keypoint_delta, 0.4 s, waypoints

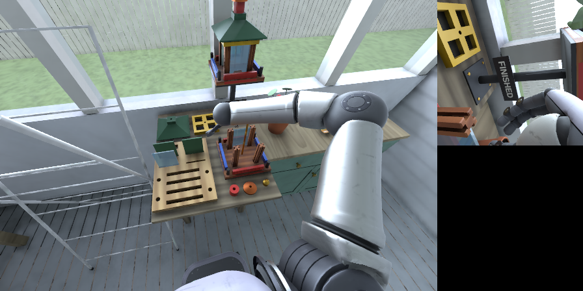R 72 459 495, 46 87 17, -16 -11 98, 16, tips 13 25 105, 20 54 105, 6 54 106, -8 34 55. Base. Head -15 51. Camera 1440, 0 78 63, 100 0 0

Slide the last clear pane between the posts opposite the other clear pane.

R407461486449522479447524488t500500500i500500500m500500500r500500500 B500500500
